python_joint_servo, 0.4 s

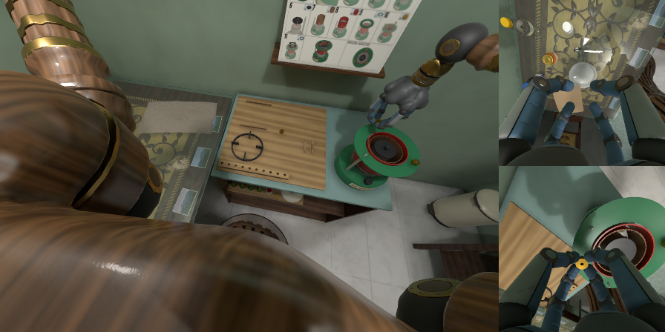R joints 51 103 -102 100 101 -76 -141, 698 -292 1029, -1 1 -100, -99 -12 0, 19, tips 0 -19 178, 20 0 178, 0 19 178, -19 0 178. L joints 42 109 79 116 -112 -91 -2, -8 732 1211, 0 1 -100, 93 -37 0, 50, tips 0 35 179, 35 0 178, 0 -34 179, -35 0 179. Torso joints 334. Base. Camera 92 24 1556, 39 16 -91, 37 -93 0
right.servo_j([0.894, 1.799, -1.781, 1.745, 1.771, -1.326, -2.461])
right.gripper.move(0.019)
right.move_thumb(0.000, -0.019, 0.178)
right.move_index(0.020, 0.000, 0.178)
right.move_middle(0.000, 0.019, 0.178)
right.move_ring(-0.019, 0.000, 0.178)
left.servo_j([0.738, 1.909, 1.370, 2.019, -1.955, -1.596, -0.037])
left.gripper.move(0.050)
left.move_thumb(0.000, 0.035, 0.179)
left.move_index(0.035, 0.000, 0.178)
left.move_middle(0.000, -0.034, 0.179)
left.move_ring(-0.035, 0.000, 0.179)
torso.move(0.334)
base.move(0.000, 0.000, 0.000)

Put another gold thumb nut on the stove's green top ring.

right.servo_j([0.911, 1.767, -1.773, 1.635, 1.756, -1.355, -2.843])
right.gripper.move(0.004)
right.move_thumb(0.000, -0.006, 0.171)
right.move_index(-0.001, 0.000, 0.165)
right.move_middle(0.000, -0.002, 0.166)
right.move_ring(0.002, 0.000, 0.166)
left.servo_j([0.739, 1.909, 1.371, 2.019, -1.953, -1.594, -0.038])
left.move_index(0.035, 0.000, 0.179)
left.move_middle(0.000, -0.035, 0.179)
left.move_ring(-0.034, 0.001, 0.179)
torso.move(0.335)
